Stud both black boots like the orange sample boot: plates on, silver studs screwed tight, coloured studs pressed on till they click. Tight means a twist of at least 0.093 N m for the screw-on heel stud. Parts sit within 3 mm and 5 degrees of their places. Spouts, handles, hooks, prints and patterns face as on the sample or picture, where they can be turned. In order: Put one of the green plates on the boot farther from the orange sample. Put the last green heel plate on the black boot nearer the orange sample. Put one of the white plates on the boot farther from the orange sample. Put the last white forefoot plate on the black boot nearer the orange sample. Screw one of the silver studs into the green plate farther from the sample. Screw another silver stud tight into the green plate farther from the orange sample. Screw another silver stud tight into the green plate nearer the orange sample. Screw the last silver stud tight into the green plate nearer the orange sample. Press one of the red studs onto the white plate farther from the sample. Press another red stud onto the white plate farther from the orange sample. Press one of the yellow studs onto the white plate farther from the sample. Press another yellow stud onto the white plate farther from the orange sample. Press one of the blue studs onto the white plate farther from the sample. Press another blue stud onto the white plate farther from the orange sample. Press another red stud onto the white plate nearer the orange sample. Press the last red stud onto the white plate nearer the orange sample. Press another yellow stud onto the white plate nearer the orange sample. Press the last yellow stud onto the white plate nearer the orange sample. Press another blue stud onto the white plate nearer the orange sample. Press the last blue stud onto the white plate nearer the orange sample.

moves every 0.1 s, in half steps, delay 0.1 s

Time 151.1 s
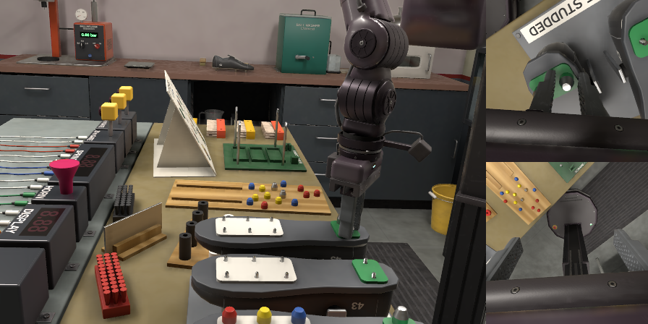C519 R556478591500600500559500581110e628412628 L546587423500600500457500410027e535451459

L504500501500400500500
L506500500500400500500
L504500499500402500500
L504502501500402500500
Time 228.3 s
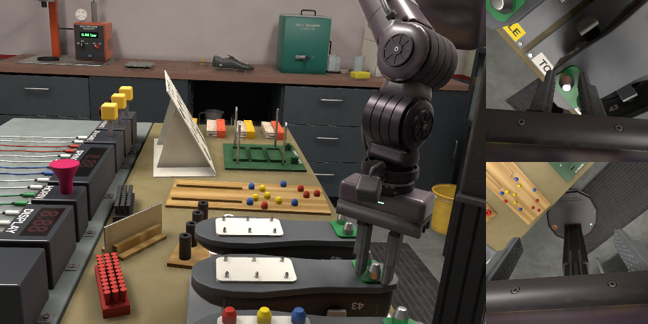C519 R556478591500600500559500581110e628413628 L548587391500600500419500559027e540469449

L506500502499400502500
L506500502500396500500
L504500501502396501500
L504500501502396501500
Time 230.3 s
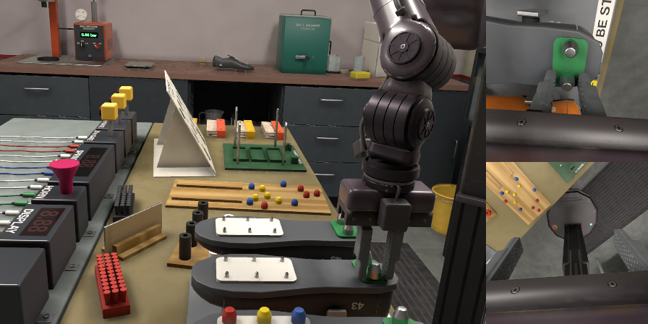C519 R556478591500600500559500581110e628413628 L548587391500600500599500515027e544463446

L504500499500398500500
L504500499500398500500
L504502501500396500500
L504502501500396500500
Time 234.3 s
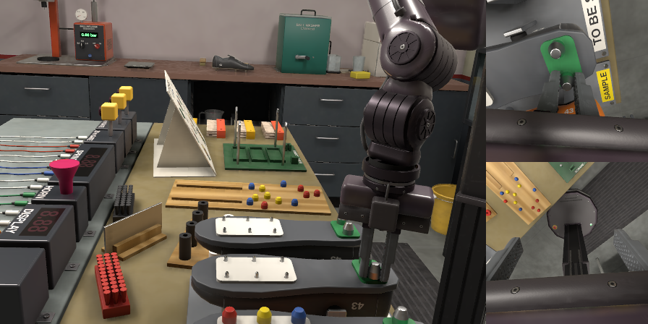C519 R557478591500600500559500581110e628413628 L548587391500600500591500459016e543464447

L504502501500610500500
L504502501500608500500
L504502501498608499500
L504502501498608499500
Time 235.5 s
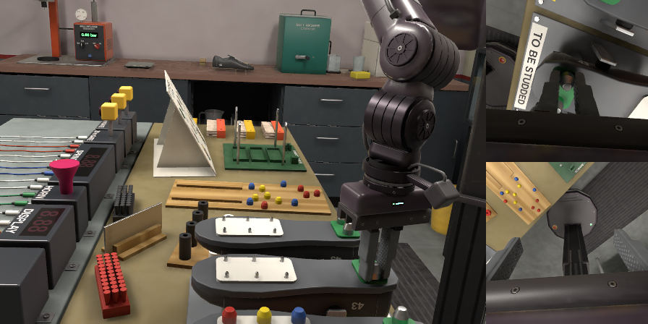C519 R557478591500600500559500581110e628413628 L548587391500600500402500479016e541468448

L504502501500604500500
L504502501500582500500
L504502501500554500511
L504502501500528500500
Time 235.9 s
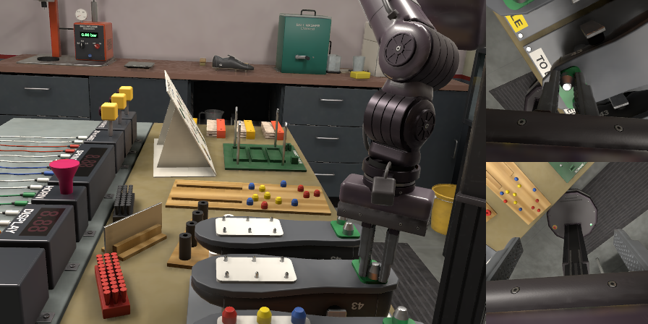C519 R557478591500600500559500581110e628413628 L548587391500600500414500551016e540469449

hold
hold
hold
hold
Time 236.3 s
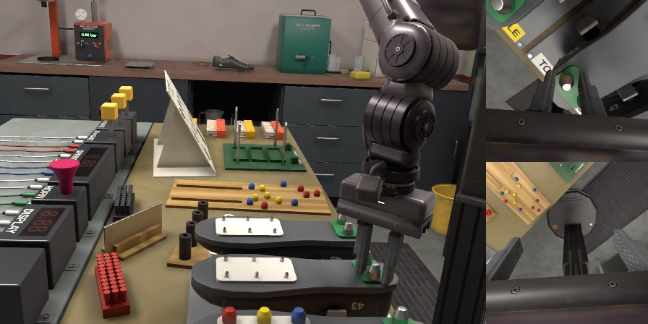C519 R557478591500600500559500581110e628413628 L548587391500600500421500561027e540469449

L506500502500494500500
L506500502500456500500
L504500501500416500500
L504500501500400500500
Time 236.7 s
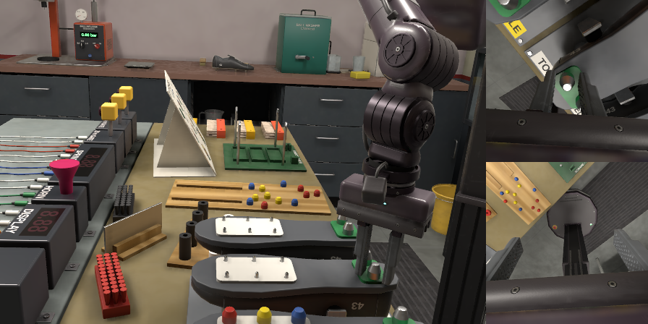C519 R557478591500600500559500581110e628413628 L548587391500600500412500548027e540469449

L504500501500396500500
L504500501500396500500
L504500501500396500500
L504500501499396502500
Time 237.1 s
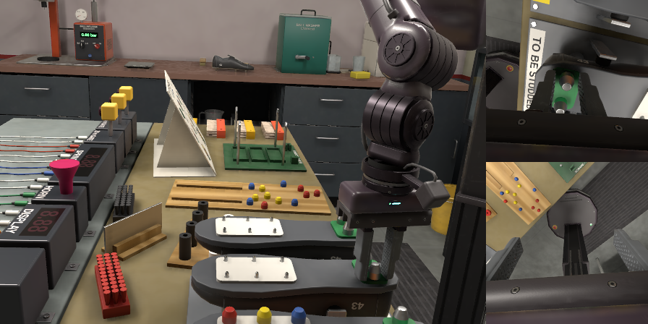C519 R556478591500600500559500581110e628413628 L548587391500600500404500472027e540468448

L506500502499396502500
L504502501502398501500
L504502501502398501500
L504502501500396500500
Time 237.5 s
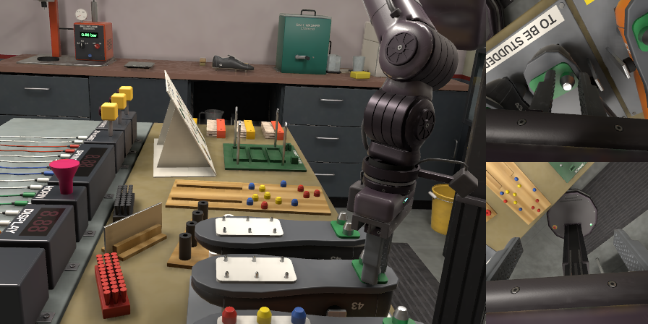C519 R557478591500600500559500581110e628413628 L548587391500600500453500412027e541467448

L504500501500396500500
L504500501500396500500
L506500502500396500500
L506500502500396500500
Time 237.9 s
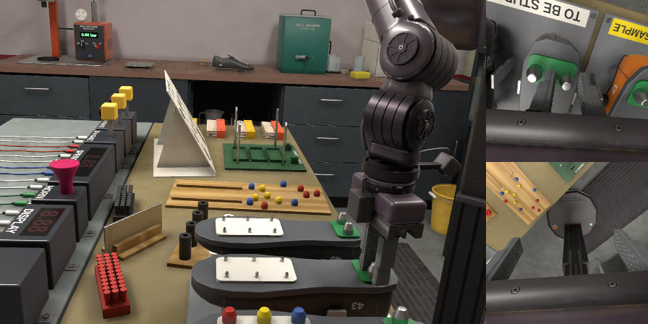C519 R556478591500600500559500581110e628413628 L548587391500600500531500405027e542466447

L504500501500396500500
L504502501500396500500
L504502501500396500500
L504500501500396500500
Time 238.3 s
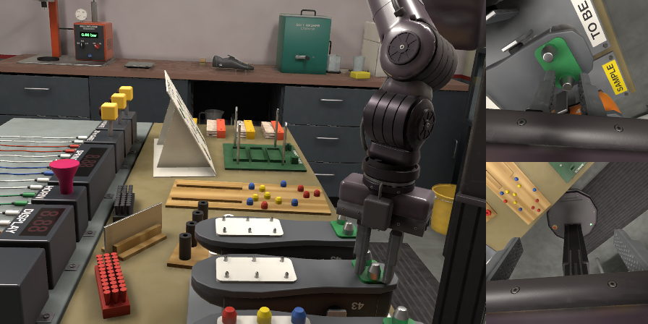C519 R557478591500600500559500581110e628413628 L548587391500600500590500457027e543464446

L504500499500396500500
L504502501500398500500
L504502501500398500500
L504500499500396500500
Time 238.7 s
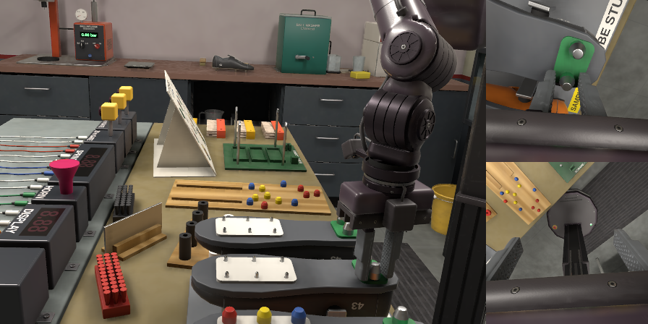C519 R557478591500600500559500581110e628413628 L548587391500600500594500535027e545463446

L504500501500396500500
L504502501500396500500
L504502501500398500500
L506500502500396500500
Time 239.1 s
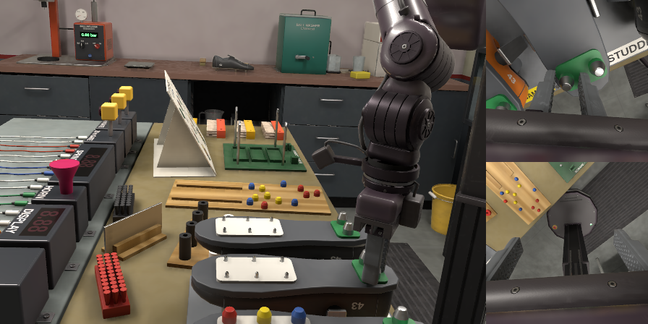C519 R557478591500600500559500581110e628413628 L548587391500600500540500592027e547461445

L506500500500396500500
L504502501500396500500e505504495
L502502501500404500500
L504500499500442500500
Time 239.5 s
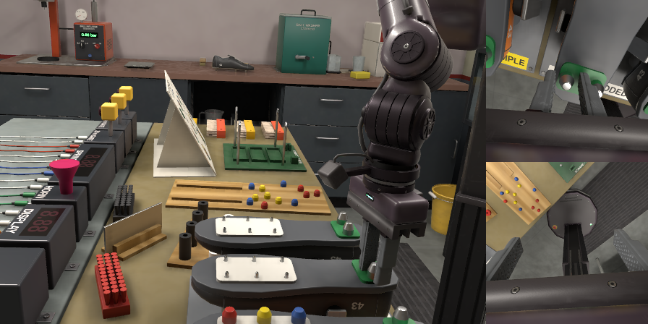C519 R557478591500600500559500581110e628413628 L548587391500600500461500592027e549459444

hold
L504502501499498502500
L504502501499500502473
hold
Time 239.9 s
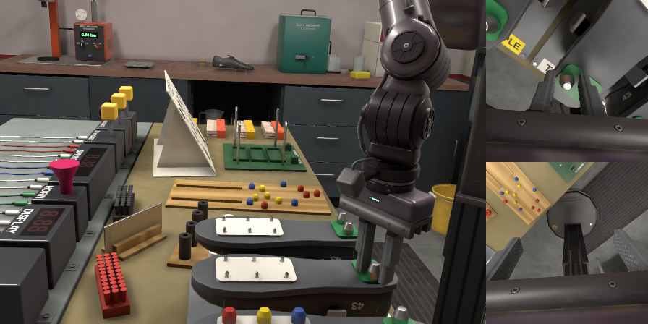C519 R556478591500600500559500581110e628413628 L548587391500600500439500579027e550458443

hold
hold
hold
hold
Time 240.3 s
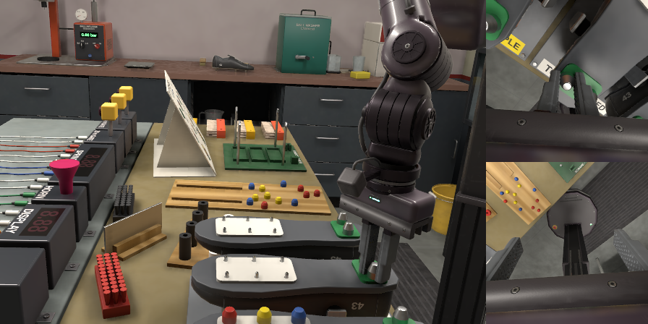C519 R557478591500600500559500581110e628413628 L548587391500600500439500579016e550458443

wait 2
L504502501500546500500
L504502501500594500500
L504502501501608498500
L504502501501608498500
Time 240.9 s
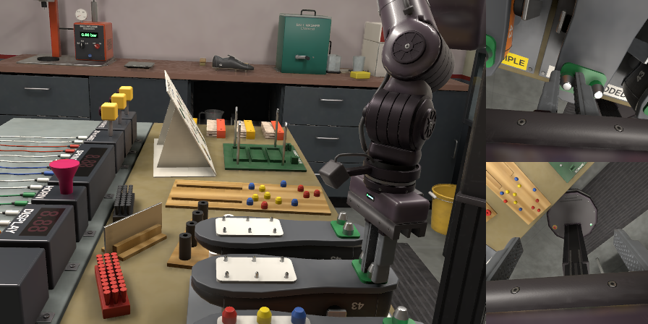C519 R557478591500600500559500581110e628413628 L548587391500600500480500598016e549459444

L504502501500608500500
L504502501500608500500
L504502501500608500500
L504502501500608500500
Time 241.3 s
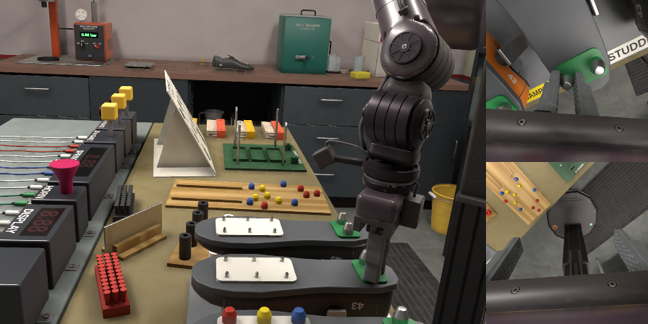C519 R557478591500600500559500581110e628413628 L548587391500600500559500581016e546461445

L504502501500610500500
L504502501500610500500
L504502501500608500500
L504502501500608500500
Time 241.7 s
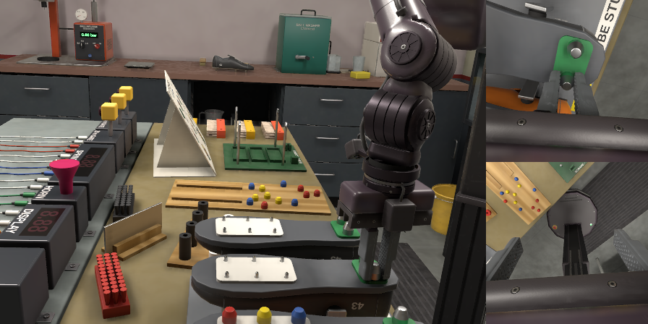C519 R557478591500600500559500581110e628413628 L548587391500600500600500510016e544463446

L504502501500608500500
L504502501500608500500
L504502501500608500500
L504502501500608500500
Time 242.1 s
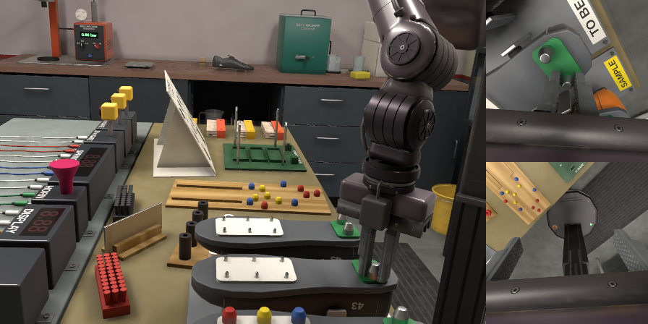C519 R557478591500600500559500581110e628413628 L548587391500600500574500433016e543465447

L504502501500608500500
L504502501500608500500
L504502501500608500500
L504502501500608500500
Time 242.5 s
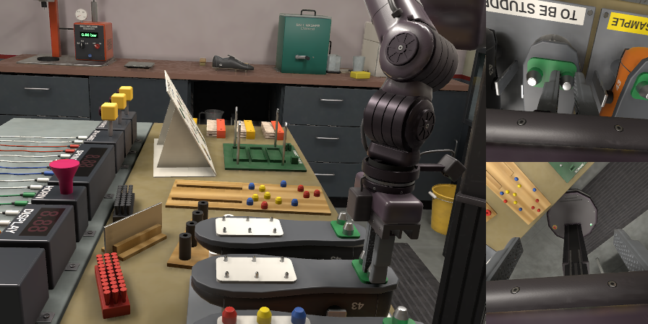C519 R557478591500600500559500581110e628413628 L548587391500600500500500400016e542466447

L504502501500610500500
L504502501500610500500
L504502501500608500500
L504502501500608500500
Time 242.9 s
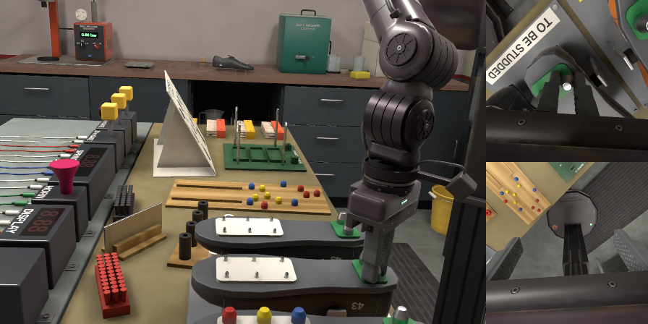C519 R557478591500600500559500581110e628413628 L548587391500600500426500433016e541467448

L504502501500608500500
L504502501500608500500
L504502501500610500500
L504502501500606500500
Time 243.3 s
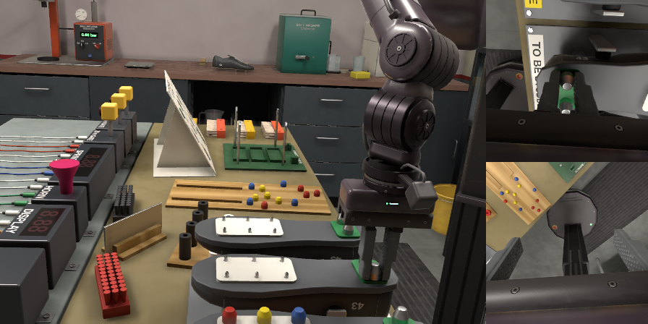C519 R557478591500600500559500581110e628413628 L548587391500600500400500510016e540468448

L504502501500582500500
L504502501500554500511
L504502501500528500500
hold
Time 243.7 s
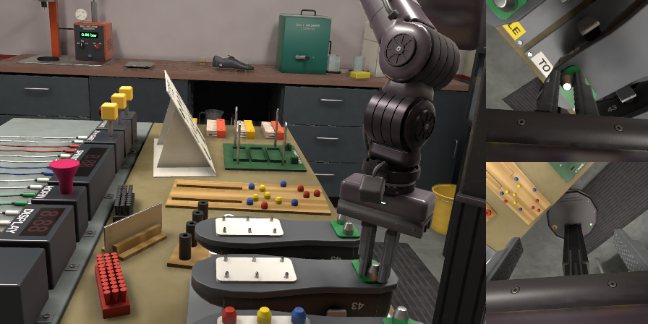C519 R557478591500600500559500581110e628413628 L548587391500600500420500560016e540469449

hold
hold
hold
L506500502500492500500
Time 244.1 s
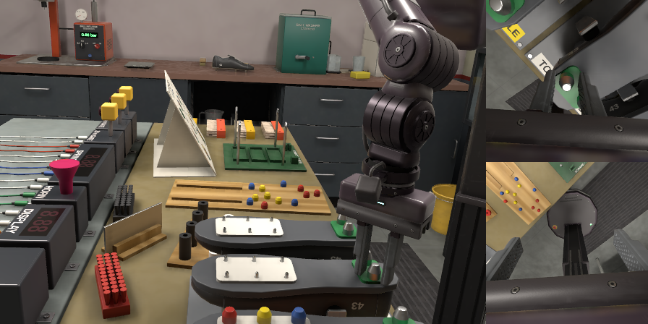C519 R556478591500600500559500581110e628413628 L548587391500600500421500561027e540469449

L506500502500456500500
L504500501500416500500
L503500503500398500500
L504500501500396500500
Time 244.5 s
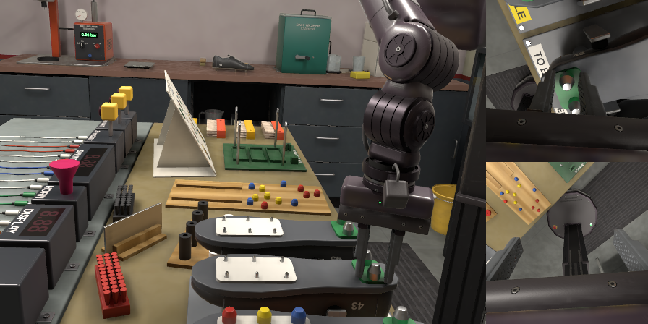C519 R557478591500600500559500581110e628413628 L548587391500600500402500522027e540469448

L504500501500396500500
L504500501500396500500
L504500501500398500500
L506500500500398500500
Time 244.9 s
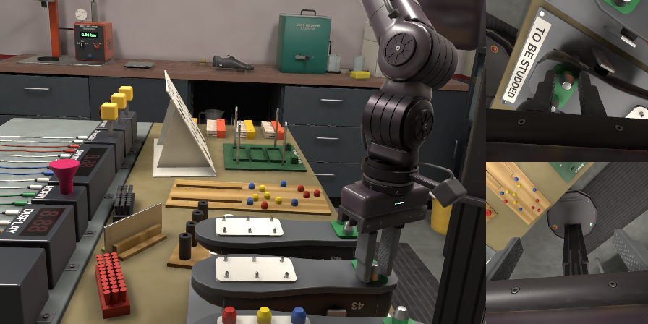C519 R556478591500600500559500581110e628413628 L548587391500600500417500445027e541467448

L504500501499396502500
L504502501499396502500
L504502501500396500500
L504502501500396500500
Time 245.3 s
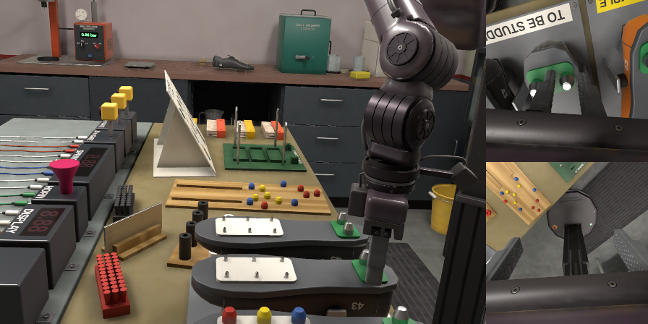C519 R557478591500600500559500581110e628413628 L548587391500600500482500402027e541466448

L504500501500398500500
L506500502500396500500
L504500501500396500500
L504500501500396500500
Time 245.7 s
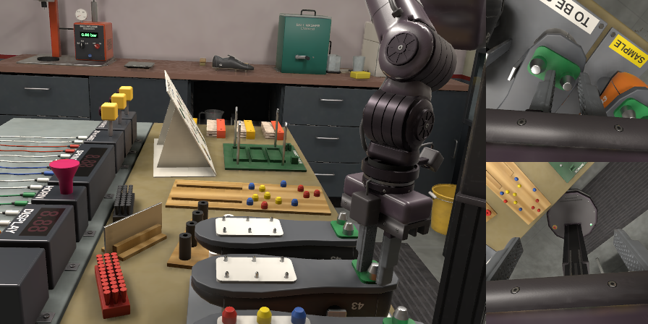C519 R556478591500600500559500581110e628413628 L548587391500600500558500419027e542465447

L504500501499396502500
L504502501499398502500
L504502499500396500500
L504500499500396500500
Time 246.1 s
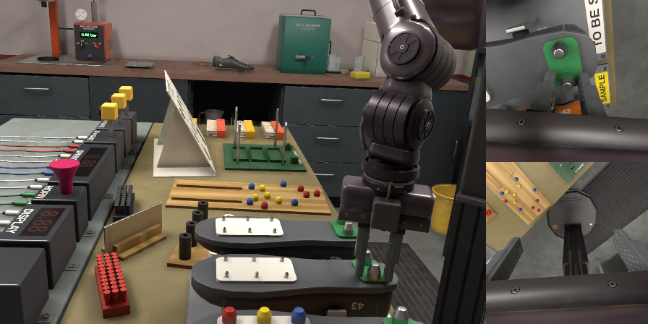C519 R557478591500600500559500581110e628413628 L548587391500600500599500485027e544464446

L504500501500396500500
L506502502502396501500
L504502501502398501500
L504502501500396500500
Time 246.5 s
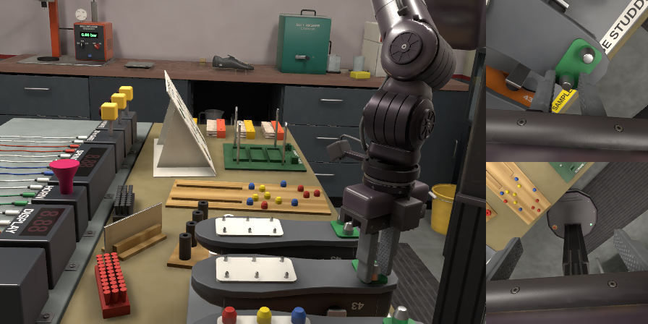C519 R556478591500600500559500581110e628413628 L548587391500600500579500561027e545462445

L504500499500396500500
L504500501500398500500
L504500501500396500500e503504497
L506502502500396500500
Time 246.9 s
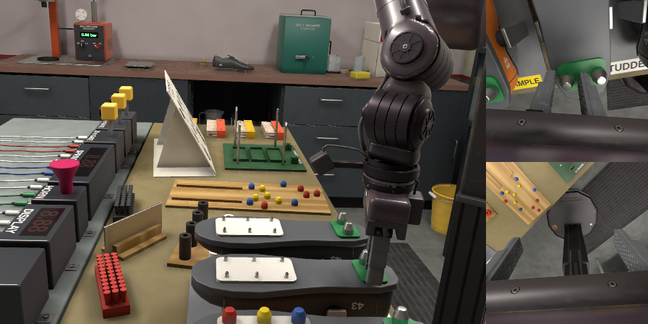C519 R557478591500600500559500581110e628413628 L548587391500600500511500599027e547460444

L506502500500396500500
L504502501500404500500
L504500501500442500500
L504500499500480500500
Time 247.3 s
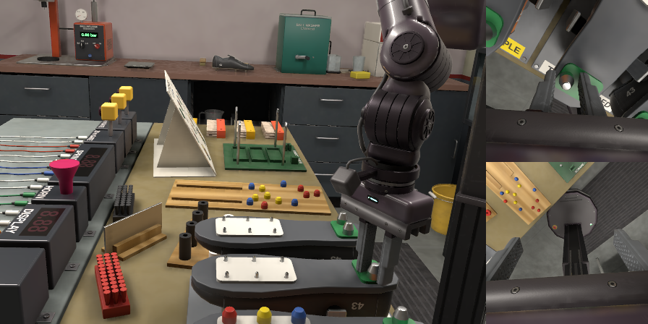C519 R557478591500600500559500581110e628412628 L548587391500600500442500581027e549459443

hold
L504502501500502500473
hold
hold
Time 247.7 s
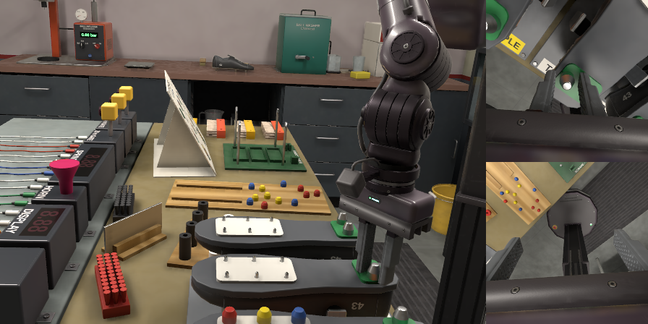C519 R557478591500600500559500581110e628412628 L548587391500600500439500579027e550459443

hold
hold
hold
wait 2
L504500501500546500500
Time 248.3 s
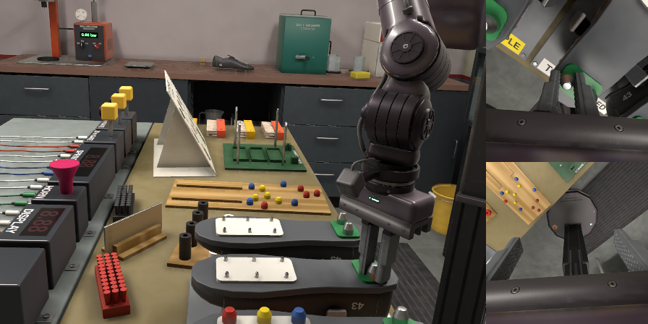C519 R557478591500600500559500581110e628412628 L548587391500600500439500579017e550459443

L504500501500592500500
L504500501500608500500
L504500501500608500500
L504500501500608500500
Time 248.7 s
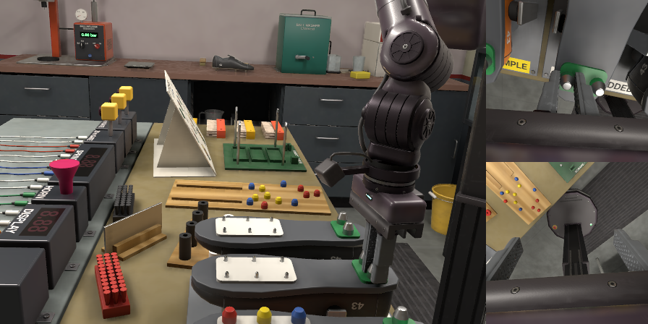C519 R557478591500600500559500581110e628412628 L548587391500600500491500600017e548460444

L504500501500608500500
L504500501500608500500
L504500501500608500500
L503500503500608500500
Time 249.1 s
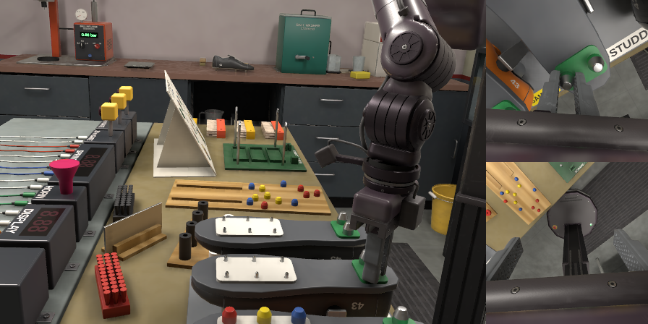C519 R557478591500600500559500581110e628412628 L548587391500600500567500574017e545462445

L503500503500608500500
L503500503500608500500
L503500503500610500500
L503500503500610500500
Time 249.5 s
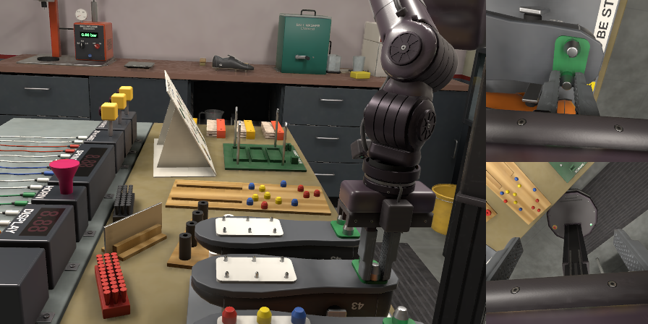C519 R557478591500600500559500581110e628412628 L548587391500600500600500500017e544464446

L503500503500608500500
L504500501500608500500
L506500502498608499500
L506500502498608499500
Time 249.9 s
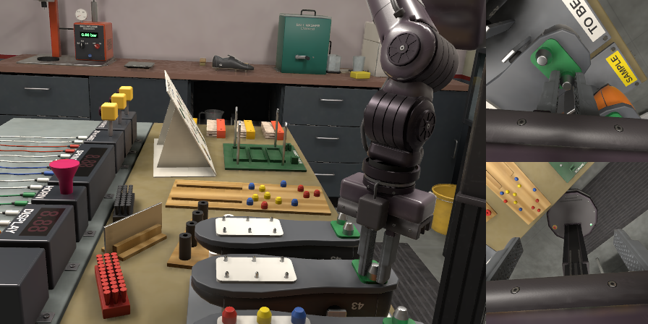C519 R557478591500600500559500581110e628413629 L548587391500600500567500426017e543465447

L506500502500610500500
L504500501500610500500
L504500501500608500500
L504500501500608500500
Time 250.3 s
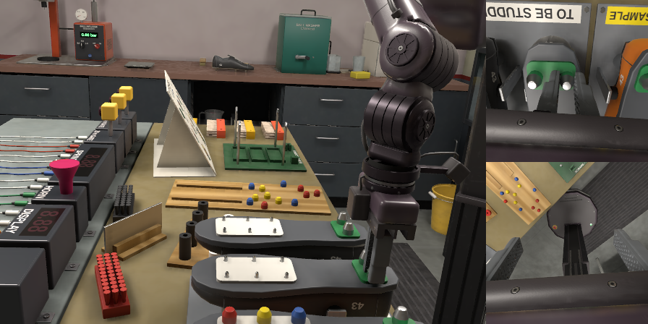C519 R556478591500600500559500581110e628413628 L548587391500600500489500401017e542466447

L504500501500608500500
L504500501498608499500
L504500501498608499500
L504500501500602500500
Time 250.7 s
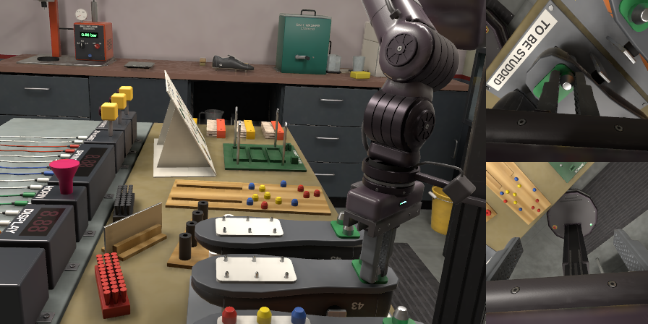C519 R557478591500600500559500581110e628412628 L548587391500600500419500441017e541467448

L504500501500594500500
L504500501500582500500
L504500501500570500500
L504500501500566500500
